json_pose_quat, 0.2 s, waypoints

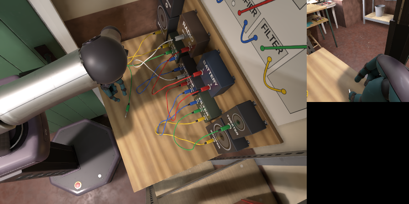R 409 56 129, 26 -59 -76, -91 -41 0, 10, tips 14 29 124, 15 66 125, 7 43 74, -10 40 66, -22 39 60. Base. Camera 404 -233 892, 15 27 -95, 92 -38 4
{"arm": {"position": [0.409, 0.056, 0.129], "rotation": [0.188, 0.789, -0.509, 0.288], "gripper": 0.010, "thumb": [0.014, 0.029, 0.124], "index": [0.015, 0.066, 0.125], "middle": [0.007, 0.043, 0.074], "ring": [-0.010, 0.040, 0.066], "little": [-0.022, 0.039, 0.060]}, "base": [0.000, 0.000, 0.000]}

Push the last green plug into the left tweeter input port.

{"arm": {"position": [0.417, 0.078, 0.100], "rotation": [0.215, 0.730, -0.593, 0.264], "gripper": 0.011, "thumb": [0.015, 0.030, 0.124], "index": [0.015, 0.065, 0.125], "little": [-0.021, 0.039, 0.060]}, "base": [0.000, 0.000, 0.001]}
